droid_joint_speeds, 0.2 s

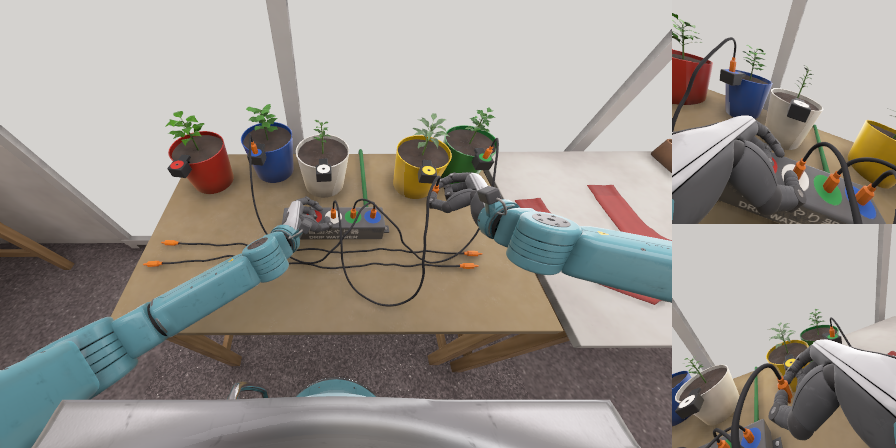R joints 60 68 -83 129 -3 -48 150, 501 -196 202, 46 70 -55, 83 -55 0, 3, tips 17 34 106, 18 59 107, 6 45 62. L joints 30 25 -57 98 -17 -41 129, 537 26 81, 40 -76 -51, -88 -47 2, 15, tips 19 -25 106, 18 -67 107, 7 -43 68. Torso joints 326. Base. Head 0 54. Camera 135 0 592, 59 0 -81, 0 -100 0

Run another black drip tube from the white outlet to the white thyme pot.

[-0.01, -0.01, 0.00, -0.01, -0.01, 0.01, 0.01, 1.00, 0.000, 0.000, 0.000, 0.000, 0.000, 0.000, 0.000, 0.000, 0.000, -0.09, 0.44, 0.01, 0.46, 0.11, -0.07, 0.07, 0.84, -0.005, 0.000, -0.001, 0.000, 0.000, 0.000, 0.000, -0.001, 0.019, 0.003, 0.000, 0.000, 0.00, 0.00, 0.00]
